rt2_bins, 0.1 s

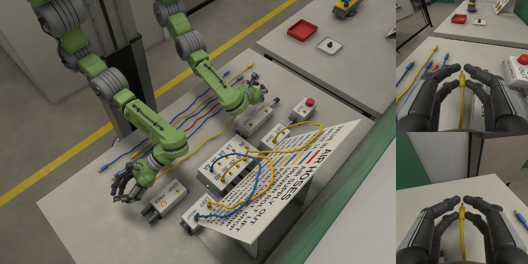R 487 -383 101, -18 -85 -50, -98 21 -1, 4, tips 19 -10 146, 18 10 147, -18 12 147, -18 -13 147. L 506 299 101, -17 85 -50, 98 19 0, 5, tips 18 10 146, 18 -10 147, -18 -11 147, -18 14 148. Base. Camera 903 -414 939, -41 38 -83, 69 72 -1

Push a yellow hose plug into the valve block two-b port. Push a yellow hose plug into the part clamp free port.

0 133 127 140 138 126 120 247 128 128 128 128 128 128 128 128 128 128 129 127 137 128 140 119 125 137 246 128 128 128 128 128 128 128 129 127 128 128 127 128 128 128
